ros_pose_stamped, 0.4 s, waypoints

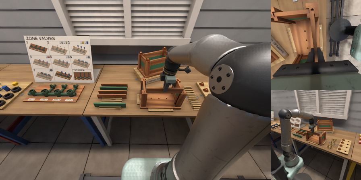R 465 -31 1007, 0 0 -100, -100 0 0, 10. Base. Camera 14 151 1446, 71 1 -71, 1 -100 0
pose: {position: {x: 0.4654, y: -0.0307, z: 1.0074}, orientation: {x: 0.707, y: -0.707, z: 0.001, w: 0.001}}
gripper: {position: 0.0099}
base: {forward: 0.0000, left: 0.0000, turn_left: 0.000}

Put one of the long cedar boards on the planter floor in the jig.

pose: {position: {x: 0.4656, y: -0.0308, z: 0.9409}, orientation: {x: 0.707, y: -0.707, z: 0.001, w: 0.001}}
gripper: {position: 0.0000}
